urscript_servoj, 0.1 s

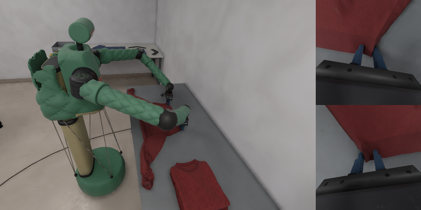R joints 83 36 -113 90 83 -63 53, 806 -184 814, 0 1 -100, -6 100 1, 27. L joints 82 40 -112 94 80 -64 62, 783 206 815, 0 0 -100, -7 100 0, 27. Torso joints 779. Base. Camera 317 -1151 1814, 21 79 -58, 98 -21 5
servoj([1.4511, 0.6353, -1.9703, 1.5777, 1.4527, -1.0928, 0.9308]) # right
rq_move(193) # right
servoj([1.4349, 0.6952, -1.9509, 1.6439, 1.4036, -1.1094, 1.0768]) # left
rq_move(192) # left
set_torso([0.779])
set_base([0.000, 0.000, 0.0000])

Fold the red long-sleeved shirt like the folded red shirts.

servoj([1.4486, 0.6290, -1.9699, 1.5770, 1.4514, -1.0916, 0.9370]) # right
rq_move(207) # right
servoj([1.4373, 0.6863, -1.9570, 1.6392, 1.4110, -1.1031, 1.0786]) # left
rq_move(208) # left
